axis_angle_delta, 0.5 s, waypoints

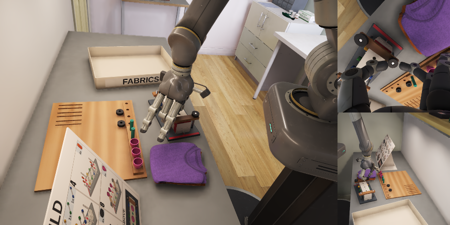R 429 -35 84, 0 0 -100, 31 95 0, 26, tips 0 -26 158, 30 121 161, 0 24 160, -30 124 157. Camera 368 574 588, 10 -77 -62, -96 -23 14

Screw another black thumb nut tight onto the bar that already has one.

position: -0.2 0.0 0.0; rotation: 0.00 0.00 1.00 58.7; gripper: 2.7; thumb: 0.0 0.0 0.0; index: 0.0 0.4 -0.4; middle: 0.0 0.0 0.0; ring: 0.0 -0.1 0.1
